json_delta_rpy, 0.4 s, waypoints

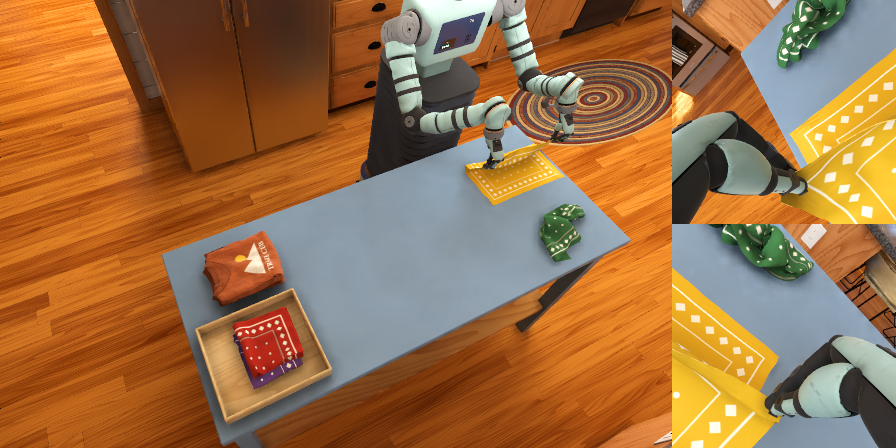R 526 -113 948, -22 3 -97, 97 -13 -23, 0, tips 9 40 104, 15 40 105, 3 44 108. L 532 180 948, -22 -3 -98, -97 -11 22, 0, tips 14 -35 106, 14 -42 105, 6 -40 107. Base. Camera 1220 -1092 2098, -50 27 -82, 45 89 3

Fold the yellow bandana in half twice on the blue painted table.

{"right": {"position": {"x": 22.5, "y": -0.7, "z": -21.4}, "rotation": {"roll": 0.6, "pitch": 3.2, "yaw": -1.9}, "thumb": {"thumb_x": 5.6, "thumb_y": 15.4, "thumb_z": -6.0}, "index": {"index_x": 1.3, "index_y": -9.9, "index_z": -4.2}, "middle": {"middle_x": 1.2, "middle_y": -10.7, "middle_z": -5.1}}, "left": {"position": {"x": 22.4, "y": 0.3, "z": -21.5}, "rotation": {"roll": -0.2, "pitch": 3.3, "yaw": 1.9}, "thumb": {"thumb_x": 0.5, "thumb_y": -19.7, "thumb_z": -7.3}, "index": {"index_x": 1.7, "index_y": 12.2, "index_z": -4.8}, "middle": {"middle_x": -2.0, "middle_y": 7.3, "middle_z": -3.9}}, "base": {"forward": 0.1, "left": 0.0, "turn_left": 0.0}}
